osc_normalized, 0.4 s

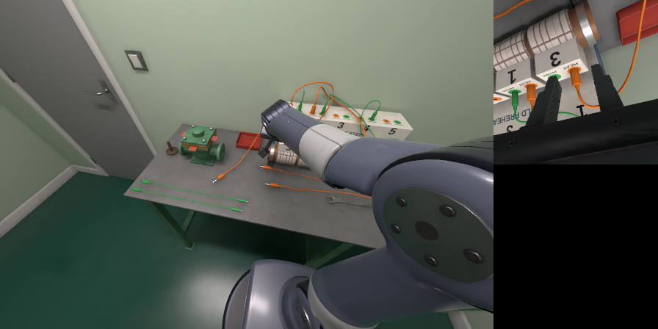R 517 150 1051, 61 -8 -79, 15 99 1, 38. Base. Head 12 48. Camera 18 170 1453, 65 14 -74, 21 -98 0

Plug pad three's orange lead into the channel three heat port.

[-0.322, 0.195, 0.103, 0.093, 0.392, -0.225, 0.30, 0.000, 0.000, 0.000, 0.000, 0.000]
